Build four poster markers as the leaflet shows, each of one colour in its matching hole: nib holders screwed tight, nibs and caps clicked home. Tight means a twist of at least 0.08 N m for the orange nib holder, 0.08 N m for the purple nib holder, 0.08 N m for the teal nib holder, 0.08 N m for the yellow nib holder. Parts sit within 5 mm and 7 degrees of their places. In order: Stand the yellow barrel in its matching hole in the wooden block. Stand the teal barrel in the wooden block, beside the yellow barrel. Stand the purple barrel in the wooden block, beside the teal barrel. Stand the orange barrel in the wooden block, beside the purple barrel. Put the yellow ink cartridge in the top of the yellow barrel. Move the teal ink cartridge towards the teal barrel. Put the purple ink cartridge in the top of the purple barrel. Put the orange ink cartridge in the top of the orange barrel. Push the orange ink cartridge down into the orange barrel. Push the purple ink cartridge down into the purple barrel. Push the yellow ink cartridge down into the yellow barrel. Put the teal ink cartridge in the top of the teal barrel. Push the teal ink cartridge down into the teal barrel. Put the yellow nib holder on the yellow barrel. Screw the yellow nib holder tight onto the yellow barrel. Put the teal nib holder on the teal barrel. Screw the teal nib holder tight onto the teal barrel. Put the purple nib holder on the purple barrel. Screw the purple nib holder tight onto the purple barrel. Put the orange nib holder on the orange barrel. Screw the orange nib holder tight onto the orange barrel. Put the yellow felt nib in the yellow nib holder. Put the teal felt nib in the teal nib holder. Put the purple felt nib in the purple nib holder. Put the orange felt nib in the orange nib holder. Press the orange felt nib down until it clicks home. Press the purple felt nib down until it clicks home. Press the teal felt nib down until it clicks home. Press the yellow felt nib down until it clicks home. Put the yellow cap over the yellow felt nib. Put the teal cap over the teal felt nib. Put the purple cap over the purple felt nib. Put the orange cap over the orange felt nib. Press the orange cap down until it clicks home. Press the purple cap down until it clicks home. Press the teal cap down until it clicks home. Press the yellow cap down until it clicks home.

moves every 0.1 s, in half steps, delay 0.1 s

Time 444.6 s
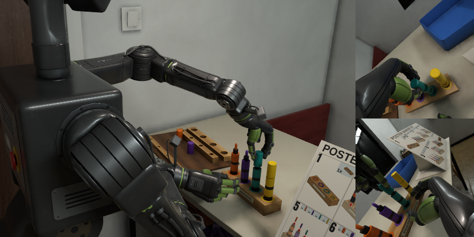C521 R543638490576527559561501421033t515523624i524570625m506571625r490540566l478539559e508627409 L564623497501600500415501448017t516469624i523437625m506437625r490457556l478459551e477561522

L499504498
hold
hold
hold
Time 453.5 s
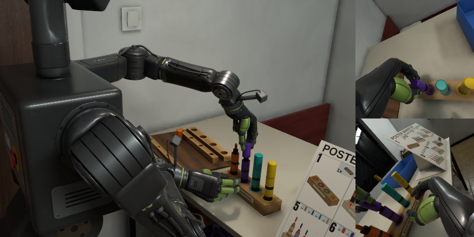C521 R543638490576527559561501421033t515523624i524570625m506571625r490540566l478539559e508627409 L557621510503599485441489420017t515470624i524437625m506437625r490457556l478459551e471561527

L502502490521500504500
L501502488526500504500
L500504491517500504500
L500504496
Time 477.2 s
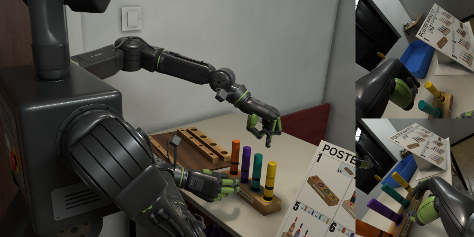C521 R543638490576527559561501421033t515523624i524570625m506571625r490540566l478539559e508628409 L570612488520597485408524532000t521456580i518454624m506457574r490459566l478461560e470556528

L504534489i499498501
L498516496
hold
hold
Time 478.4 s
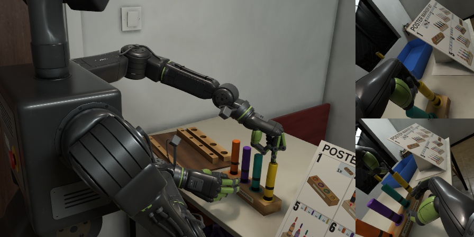C521 R543638490576527559561501421033t515523624i524570625m506571625r490540566l478539559e508628410 L572620486523596484409527531000t521456580i517453624m506457574r490459566l478461560e471562527

L494542501i500498501
L494522501i500499500e502498499
Re498498501 L496498500e502482499
L497474499i500498501e502476499
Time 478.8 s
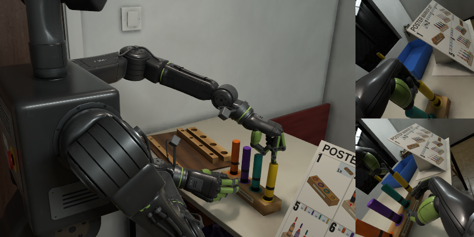C521 R543638490576527559561501421033t515523624i524570625m506571625r490540566l478539559e508627410 L572620486522596484409526531000t521456580i517453624m506457574r490459566l478461560e471560527

Re500504500 L498454496i499497501e496474502
L498456495i499498501
hold
hold
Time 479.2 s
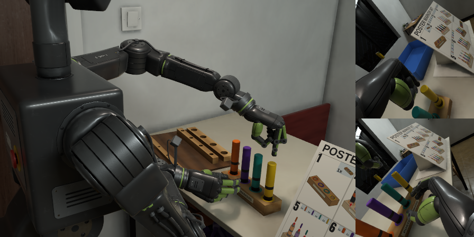C521 R543639490576528559561501421033t515523624i524570625m506571625r490540566l478539559e508628409 L571614486521597485408524531000t521456580i517452625m506457574r490459566l478461560e471556527

hold
Li500501500
hold
R492492492 L495488498
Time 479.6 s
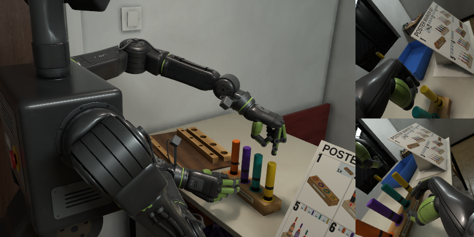C521 R543639490576528559561501421033t515523624i524570625m506571625r490540566l478539559e508628409 L572614486521597485408524531000t521456580i517452625m506457574r490459566l478461560e471556527

R481482482e515496495 L490470498
R472474475e522494495 L472454495
R470470476e513498494 L445446494
R470472476e493508490 L425448494
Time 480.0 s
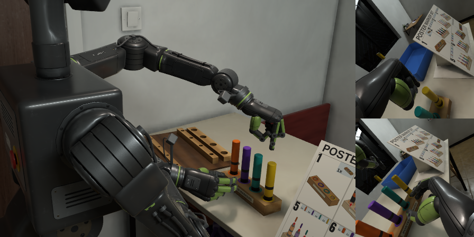C521 R539635486576528559561501421033t515523624i524570625m506571625r490540566l478539559e511627408 L567607486521597485408525531000t521456580i517453624m506457574r490459566l478461560e465550530

R470472476e476516484 L419454494
R478478479e474516485 L430466494
L447476495
L469488494
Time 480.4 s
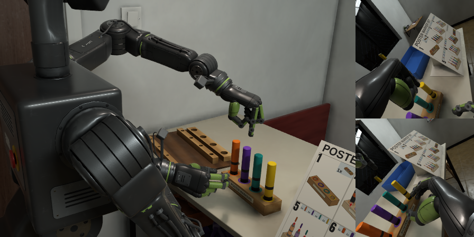C521 R534630482576528559561501421033t515523624i524570625m506571625r490540566l478539559e507630405 L552599485521597485408525531000t521456580i517453624m506457574r490459566l478461560e453542535

L487496495
R499498498
hold
hold
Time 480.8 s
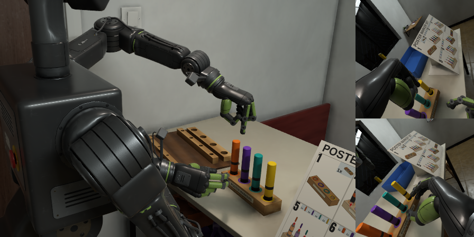C521 R534630482576528559561501421033t515523624i524570625m506571625r490540566l478539559e507630405 L549598485521597485408524531000t521456580i517453624m506457574r490459566l478461560e452542536

hold
hold
hold
hold
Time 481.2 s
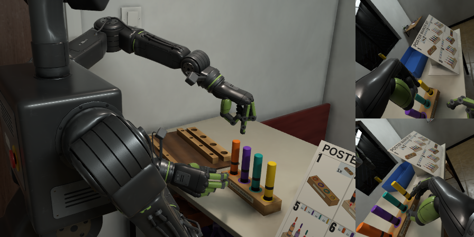C521 R534630482576528559561501421033t515523624i524570625m506571625r490540566l478539559e507630405 L549598485521597485408524531000t521456580i517453624m506457574r490459566l478461560e452542536

hold
hold
hold
hold
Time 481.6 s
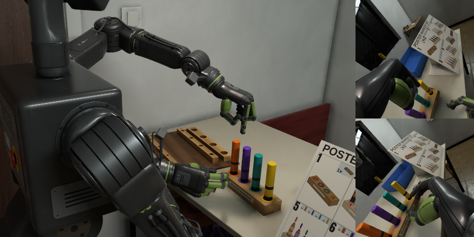C521 R534630482576528559561501421033t515523624i524570625m506571625r490540566l478539559e507630405 L549598485521597485408524531000t521456580i517453624m506457574r490459566l478461560e452542536

done
